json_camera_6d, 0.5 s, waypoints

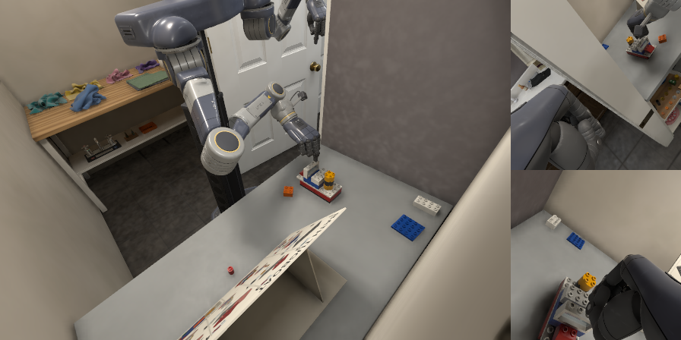R 187 -44 795, 28 83 49, 56 27 -78, 0, tips 25 48 83, 16 58 127, 6 42 79, -10 40 68, -22 38 60. L 239 -511 953, 13 73 67, -32 -61 72, 0, tips 21 -44 80, 17 -48 125, 6 -43 75, -10 -41 66, -23 -38 59. Base. Camera 651, -13 -73 -67
{"right": {"position": [0.187, -0.044, 0.795], "rotation": [0.781, -0.494, 0.383, 0.558, 0.274, -0.784], "gripper": 0.000, "thumb": [0.025, 0.048, 0.083], "index": [0.016, 0.058, 0.127], "middle": [0.006, 0.042, 0.079], "ring": [-0.010, 0.040, 0.068], "little": [-0.022, 0.038, 0.060]}, "left": {"position": [0.239, -0.511, 0.953], "rotation": [-0.937, 0.312, -0.156, -0.323, -0.610, 0.723], "gripper": 0.000, "thumb": [0.021, -0.044, 0.080], "index": [0.017, -0.048, 0.125], "middle": [0.006, -0.043, 0.075], "ring": [-0.010, -0.041, 0.066], "little": [-0.023, -0.038, 0.059]}, "base": [0.000, 0.000, 0.000]}

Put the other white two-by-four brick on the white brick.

{"right": {"position": [0.188, -0.044, 0.796], "rotation": [0.780, -0.495, 0.382, 0.558, 0.274, -0.784], "gripper": 0.025, "thumb": [0.057, 0.104, 0.073], "index": [0.026, 0.141, 0.100], "middle": [0.005, 0.148, 0.107], "ring": [-0.018, 0.144, 0.098], "little": [-0.041, 0.119, 0.090]}, "left": {"position": [0.239, -0.511, 0.953], "rotation": [-0.937, 0.312, -0.156, -0.323, -0.610, 0.723], "gripper": 0.000, "thumb": [0.022, -0.045, 0.081], "index": [0.017, -0.048, 0.125], "middle": [0.006, -0.043, 0.075], "ring": [-0.010, -0.040, 0.066], "little": [-0.023, -0.038, 0.059]}, "base": [0.000, 0.000, 0.000]}
